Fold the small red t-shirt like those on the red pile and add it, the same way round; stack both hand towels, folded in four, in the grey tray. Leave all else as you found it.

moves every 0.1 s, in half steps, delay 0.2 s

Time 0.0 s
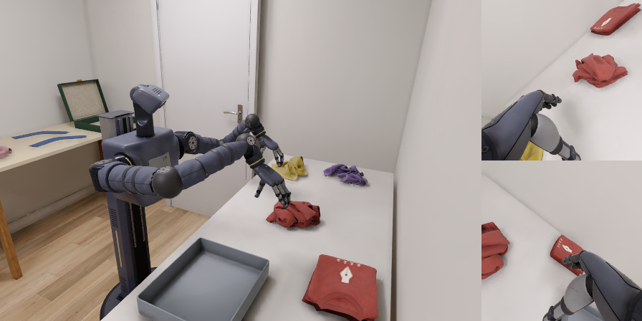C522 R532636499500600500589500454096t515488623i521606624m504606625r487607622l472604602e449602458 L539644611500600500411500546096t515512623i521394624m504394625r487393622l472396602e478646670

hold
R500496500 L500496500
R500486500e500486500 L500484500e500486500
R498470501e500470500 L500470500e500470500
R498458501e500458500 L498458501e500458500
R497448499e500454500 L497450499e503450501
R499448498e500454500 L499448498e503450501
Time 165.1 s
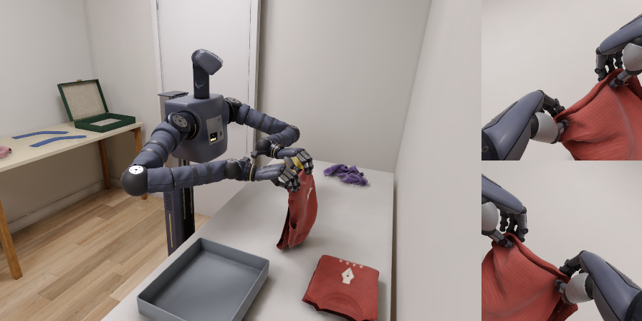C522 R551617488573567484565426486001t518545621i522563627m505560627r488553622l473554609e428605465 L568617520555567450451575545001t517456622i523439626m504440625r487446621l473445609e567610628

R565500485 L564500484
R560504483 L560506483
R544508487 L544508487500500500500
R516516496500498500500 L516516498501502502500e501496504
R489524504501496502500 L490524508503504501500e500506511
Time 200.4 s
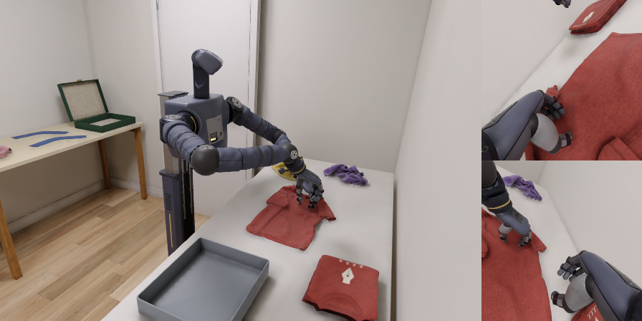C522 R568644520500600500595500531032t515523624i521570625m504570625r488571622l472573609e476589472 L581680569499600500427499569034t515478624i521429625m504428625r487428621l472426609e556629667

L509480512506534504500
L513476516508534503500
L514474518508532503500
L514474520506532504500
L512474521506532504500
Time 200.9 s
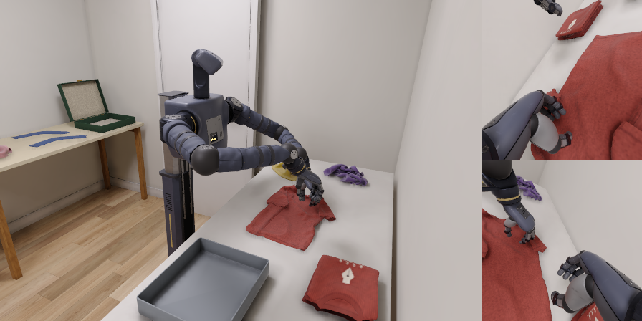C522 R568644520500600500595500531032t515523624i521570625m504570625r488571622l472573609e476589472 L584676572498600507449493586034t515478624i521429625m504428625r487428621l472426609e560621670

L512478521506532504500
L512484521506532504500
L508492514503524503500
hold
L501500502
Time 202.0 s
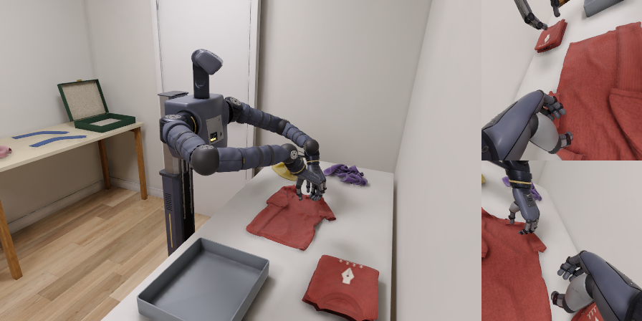C522 R568644520500600500595500531032t515523624i521570625m504570625r488571622l472573609e476589472 L587670579498599514483486598034t515478624i521429625m504428625r487428621l472426609e562615672

L498506533506532500500
L496506534506532500500
L495506532504532500500
L495508530506534500500
L496510523506534500500
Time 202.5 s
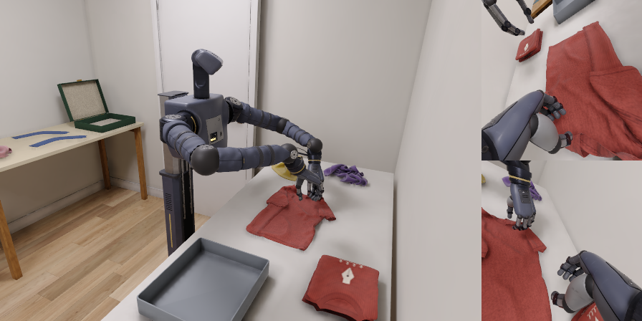C522 R568644520500600500595500531032t515523624i521570625m504570625r488571622l472573609e476589472 L587672589504598520516480597034t515478624i521429625m504428625r487428621l472426609e561613674

L498512516506532500500e506492493
L500518511504522500500e504496494
L500526506
L500530504500502500500
L501530504
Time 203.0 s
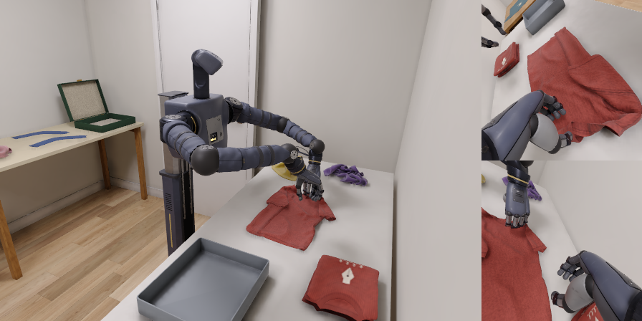C522 R568644520500600500595500531032t515523624i521570625m504570625r488571622l472573609e476589472 L587675593509597522537476590034t515478624i521429625m504428625r487428621l472426609e562613673

L505520507
L507508512
L512500521
L516500530
L521500537
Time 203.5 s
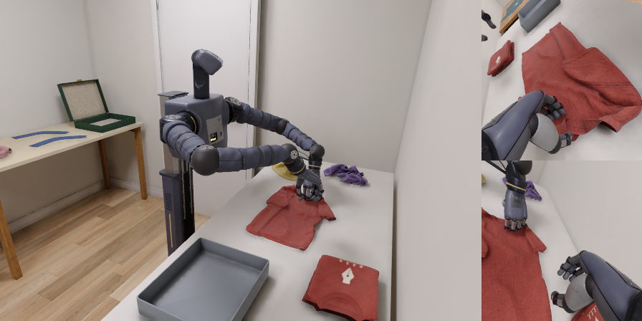C522 R568644520500600500595500531032t515523624i521570625m504570625r488571622l472573609e476589472 L588680595509597522537476590034t515478624i521429625m504428625r487428621l472426609e561615675

L522502539
L524500540
L523500538
L522500541
L522500541
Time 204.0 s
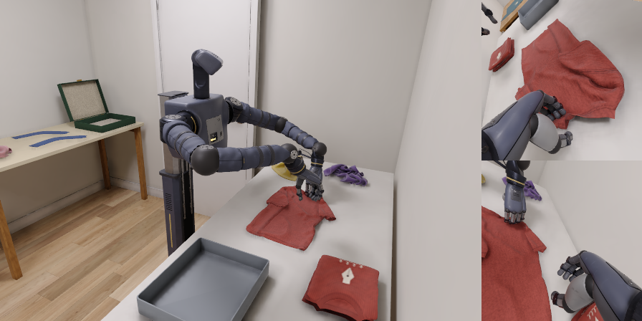C522 R568644520500600500595500531032t515523624i521570625m504570625r488571622l472573609e476589472 L594681605509597522537476590034t515478624i521429625m504428625r487428621l472426609e559613680

L525500542
L526500544
L526502544
L524502540
L519500531
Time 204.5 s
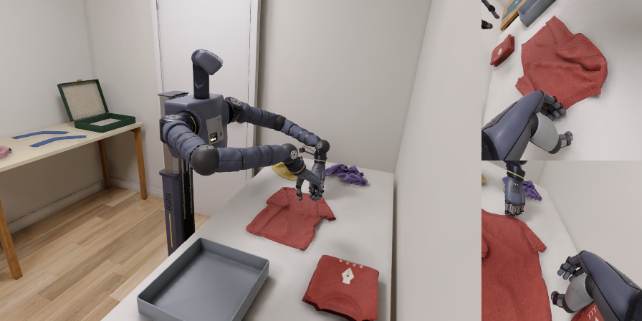C522 R568644520500600500595500531032t515523624i521570625m504570625r488571622l472573609e476589472 L600681616509597522537476590034t515478624i521429625m504428625r487428621l472426609e557612684

L514498520
L514494508496492500500
L514486497490480502500
L515476490484472504500e496490512
L519468484484470502500
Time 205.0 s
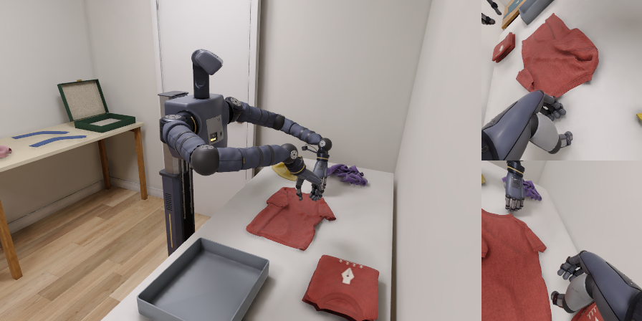C522 R568644520500600500595500531032t515523624i521570625m504570625r488571622l472573609e476589472 L605680622508598520533478592034t515478624i521429625m504428625r487428621l472426609e556611686

L524460478484470502500
L523456472484472502500
L525458471484472502500
L523462472484470504500
L521468470488470502500
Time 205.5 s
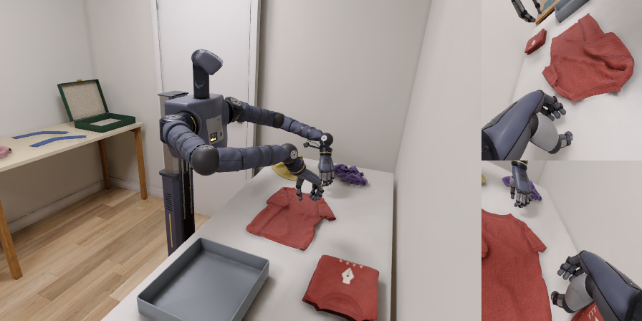C522 R568644520500600500595500531032t515523624i521570625m504570625r488571622l472573609e476589472 L611670616502600506508493599034t515478624i521429625m504428625r487428621l472426609e556609687

L517476467494470500500
L513480463499470498500
L511480457500468500500
L509480451500468500500
L508482448500470500500
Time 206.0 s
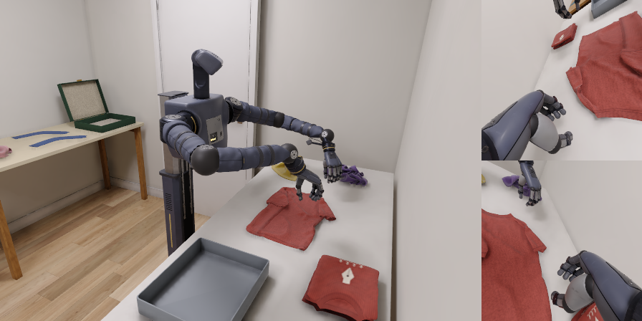C522 R568644520500600500595500531032t515523624i521570625m504570625r488571622l472573609e476589472 L616663607500600500479500598034t515478624i521429625m504428625r487428621l472426609e558608686

L507482446500470500500e518490474
L503484441500468500500
L502484439499468498500
L498488434500470500500
L499488432500468500500
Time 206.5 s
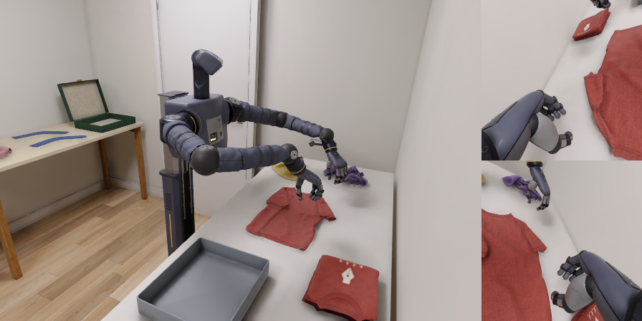C522 R568644520500600500595500531032t515523624i521570625m504570625r488571622l472573609e476589472 L617659592500600500452500588034t515478624i521429625m504428625r487428621l472426609e562607678

L498492430500468500500
L499494449500478500500
hold
L499500498
hold
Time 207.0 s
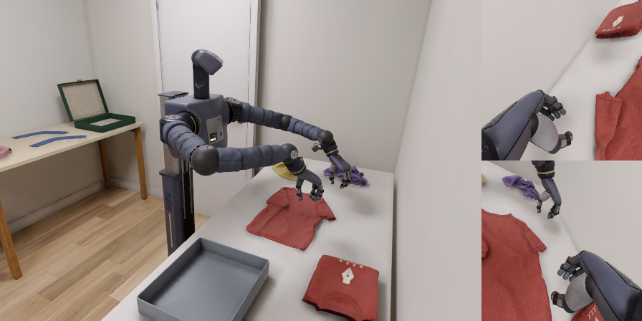C522 R568644520500600500595500531032t515523624i521570625m504570625r488571622l472573609e476589472 L617656576500600500433500574034t515478624i521429625m504428625r487428621l472426609e566608667

hold
hold
L466500511496502495500i500501500r500501500l500501500
L431502522490506491500t500495500i500503500m500501500
L415504529487508490500t500499500i500501500
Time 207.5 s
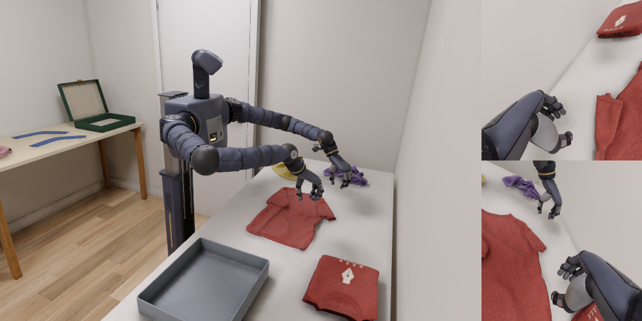C522 R568644520500600500595500531032t515523624i521570625m504570625r488571622l472573609e476589472 L617656576500600499433501574034t515478624i521429625m504428625r487428621l472426609e565608669

L414506527486508492500t500495500i500503500m500502500
L417510524488508492500t500501500i500499500m500501500
L418512521488508492500e465500559
L418514521488508492500e465496554
L416516522488508492500
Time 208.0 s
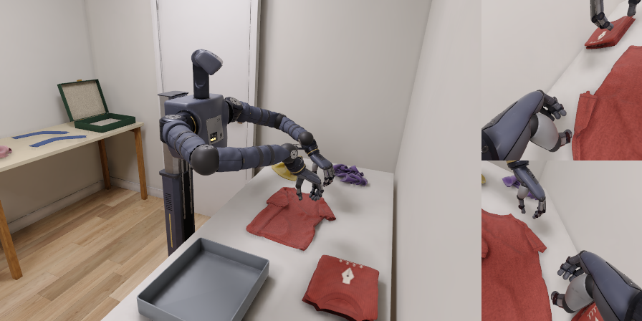C522 R568644520500600500595500531032t515523624i521570625m504570625r488571622l472573609e476589472 L595658583509599488438515577029t515475624i521431625m504430625r488429621l472427609e556610688

L416516522488508492500
L418516521488508492500
L419518519488508492500
L419520519486508492500
L413522519486510492500
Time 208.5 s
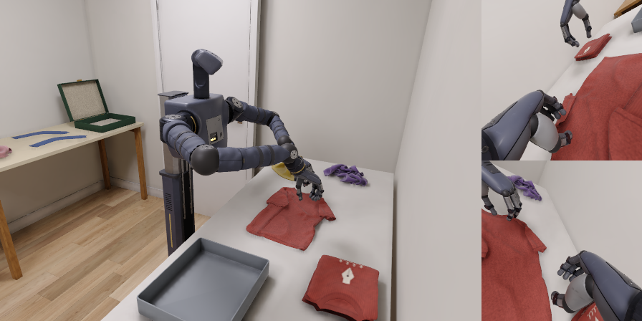C522 R568644520500600500595500531032t515523624i521570625m504570625r488571622l472573609e476589472 L573662588516596476446529579031t515476624i521430625m504430625r487429621l472427609e545611700

L407524519486512492500
L404528518486512492500
L408532517486512492500e462512523
L424534514486512492500
L445532513488512492500
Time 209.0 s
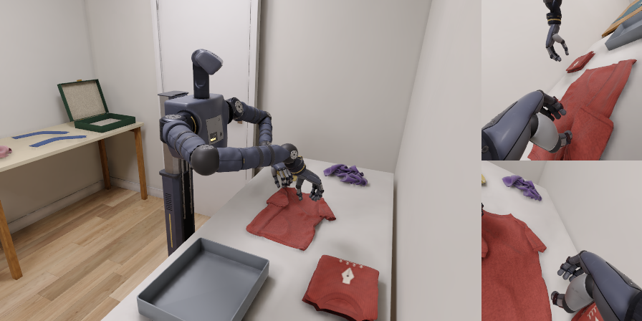C522 R568644520500600500595500531032t515523624i521570625m504570625r488571622l472573609e476589472 L549668593520590462456543579031t515476624i521430625m504430625r487429621l472427609e534613708

L468532510493508494500
L485530506
L493528503
L494526502
L496520501
